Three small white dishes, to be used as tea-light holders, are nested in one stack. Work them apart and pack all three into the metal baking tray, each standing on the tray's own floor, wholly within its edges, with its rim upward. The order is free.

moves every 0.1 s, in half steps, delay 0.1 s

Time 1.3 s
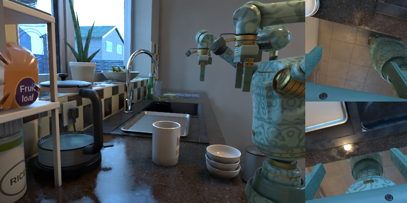C509 R568516533500600499520501598110e606467594 L572517415500600500521500598110e642461397

hold
L496508489499494504500e498518486
L484524469499486508500e499540467
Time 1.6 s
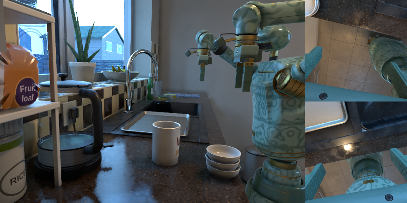C509 R568516533500600499520501598110e606467594 L572517415500600500520500598110e642461397

L478534456498478512500e503542468
R502498498 L477536452498472516500
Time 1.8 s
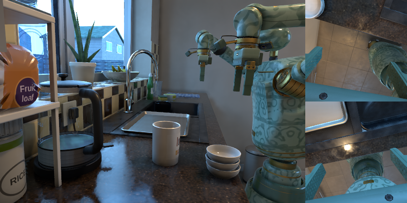C509 R568516533500600499520501598110e606467594 L570520411496600500513501599110e642465394

L476534454497470518500
L478530456495470518500
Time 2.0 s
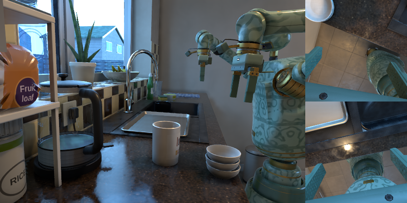C509 R568516532500600499520501598110e606467594 L567525406490599498502502600110e643469391

L478530456495470518500
L478530456497470518500
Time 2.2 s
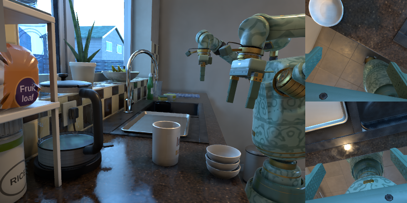C509 R568516532500600499520501598110e606467594 L564528401484599495490503599110e644471390

L478530456497472518500
L478532456495470518500
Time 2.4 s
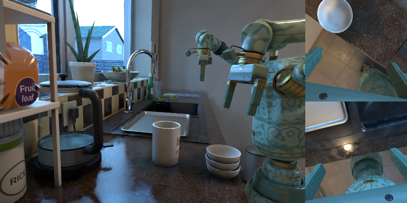C509 R568516532500600499520501598110e606467594 L561532396478597493479502598110e645473389

L478534454496470516500
L477536452498472516500
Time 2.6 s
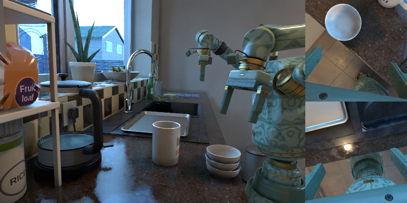C509 R568516532500600499520501598110e606467594 L559536391473596488467502595110e645475388

L480534457498478514500
L485528463497484510500e496520489
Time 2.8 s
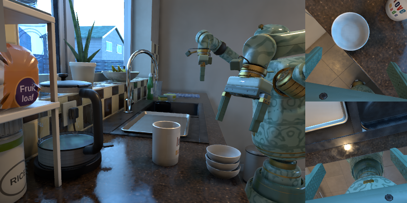C509 R568516532500600499520501598110e606467594 L556540386469594485458501591110e645476387

L489516476497490506500e495516491
L495506491e498504498
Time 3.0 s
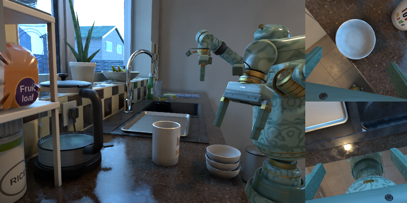C509 R568516532500600499520501598110e606467594 L555543382468593483453500588110e644478386

hold
hold
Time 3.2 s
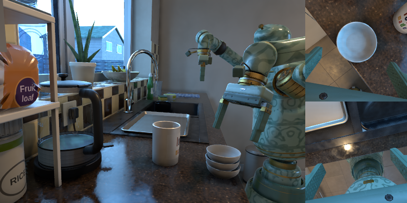C509 R568516532500600499520501598110e606467594 L554543381467593482452500588110e644479385

hold
L502500500
hold
L502498500
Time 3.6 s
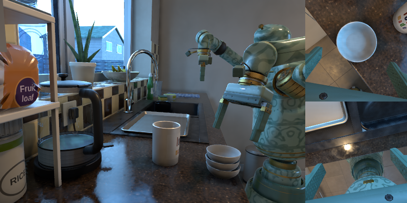C509 R568516532500600499520501598110e606467594 L554543382467593482453500588110e644479385

hold
L502498500
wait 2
L489518494
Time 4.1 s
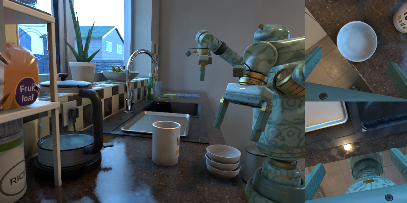C509 R568516532500600499520501598110e606467594 L554543382467593482453500588110e644479386

L478536487
L472542484
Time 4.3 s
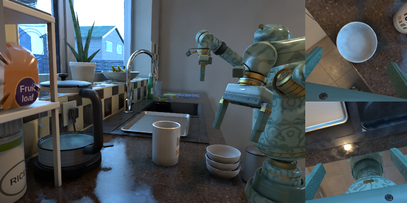C509 R568516533500600499520501598110e606467594 L554544381467593482453500588110e643480385

L474538484
L479530489500500502500
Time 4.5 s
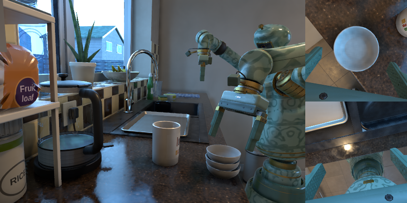C509 R568516532500600499520501598110e606467594 L550549379467593482453500588110e639483384

L485522492
L493512495
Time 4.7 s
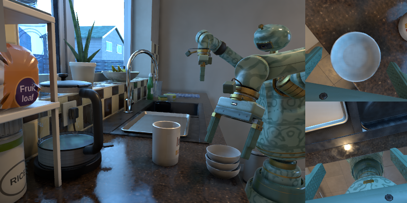C509 R568516532500600499520501598110e606467594 L548553378467593482453500588110e637486383

hold
hold
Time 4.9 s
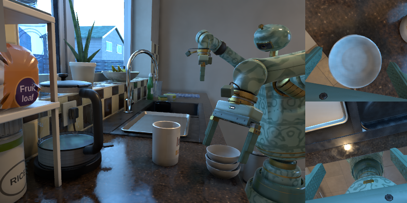C509 R568516532500600499520501598110e606467594 L547555377467593482453500588110e636487382

hold
hold
L500498500
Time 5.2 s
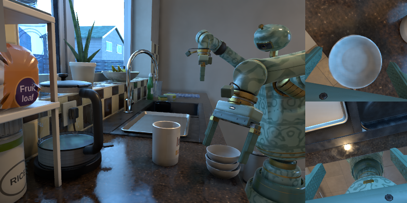C509 R568516532500600499520501598110e606467594 L547555377467593482453500588110e636487382

L500496500
hold
hold
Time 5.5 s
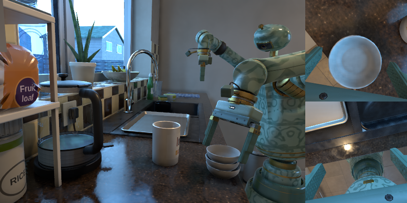C509 R568516532500600499520501598110e606467594 L547554377467593482453500588110e636487382

hold
L500498500500500500460
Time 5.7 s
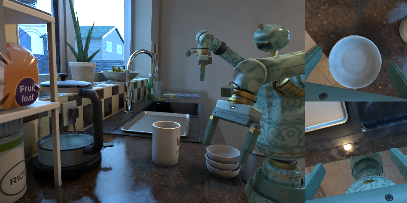C509 R568516532500600499520501598110e606467594 L547554377467593482453500588110e636487382

L500498500500500500460
L500500502500500500460
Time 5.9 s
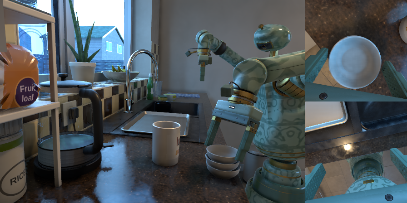C509 R568516532500600499520501598110e606467594 L546554377467593482453500588084e635487382

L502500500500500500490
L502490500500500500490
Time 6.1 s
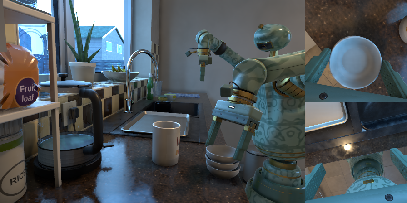C509 R568516532500600499520501598110e606467594 L546554377467593482453500588084e635487382

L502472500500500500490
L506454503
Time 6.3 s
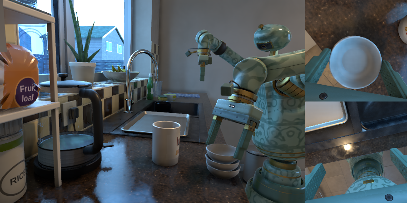C509 R568516532500600499520501598110e606467594 L546553377467593482453500588084e636487383

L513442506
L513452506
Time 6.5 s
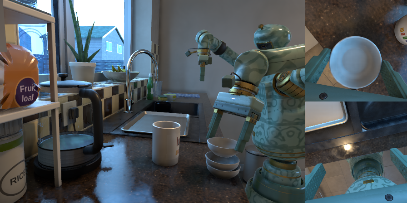C509 R568516532500600499520501598110e606467594 L547547378467593482453500588085e637485383

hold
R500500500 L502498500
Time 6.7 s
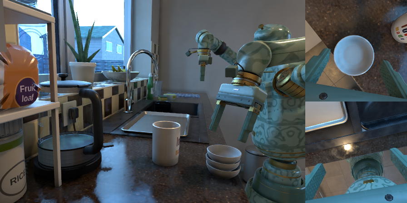C509 R568516533500600499520501598110e606467594 L549543378467593482453500588085e639482384

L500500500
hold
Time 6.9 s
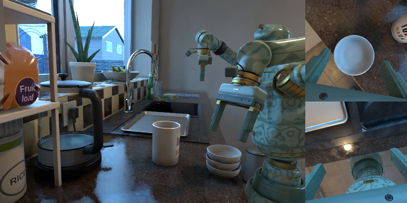C509 R568516532500600499520501598110e606467594 L548543378467593482453500588085e639482384

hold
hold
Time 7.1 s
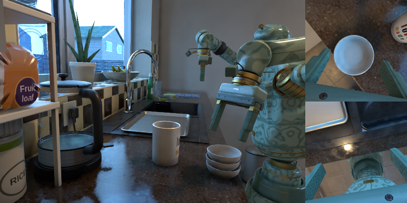C509 R568516533500600499520501598110e606467594 L549543378467593482453500588085e639482384

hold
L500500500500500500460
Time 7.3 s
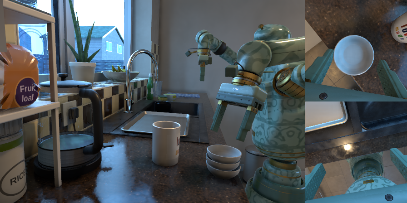C509 R568516532500600499520501598110e606467594 L548543378467593482453500588074e639482384

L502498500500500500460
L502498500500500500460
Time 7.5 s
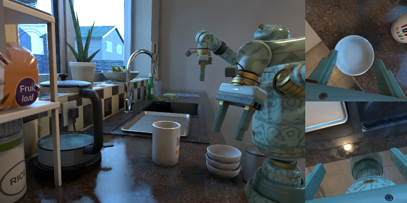C509 R568516532500600499520501598110e606467594 L548543378467593482453500588047e639482384

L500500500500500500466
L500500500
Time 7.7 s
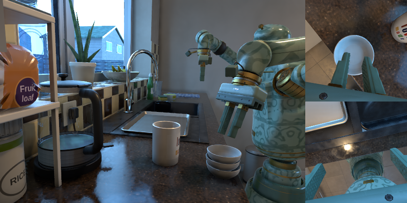C509 R568516532500600499520501598110e606467594 L548543378467593482453500588007e639482384

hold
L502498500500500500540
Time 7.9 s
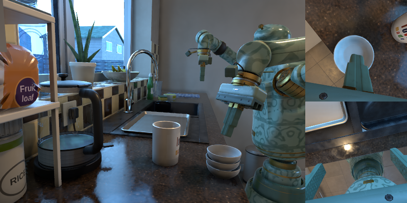C509 R568516532500600499520501598110e606467594 L548543378467593482453500588000e638482384

L502498500500500500540
L502498500500500500540
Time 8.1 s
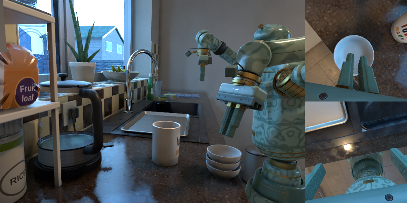C509 R568516532500600499520501598110e606467594 L548543378467593482453500588025e639482384

L500498500500500500540
L500500500500500500540
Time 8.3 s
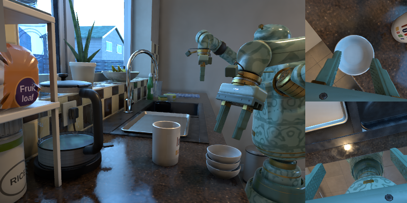C509 R568516532500600499520501598110e606467594 L549543378467593482453500588064e639482384

L502500500500500500532
hold
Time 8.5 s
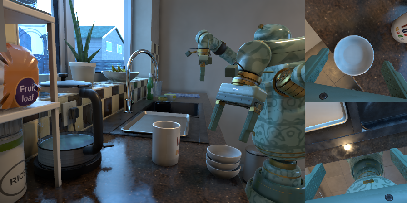C509 R568516532500600499520501598110e606467594 L548543378467593482453500588104e638482384

hold
L498512500e497512495
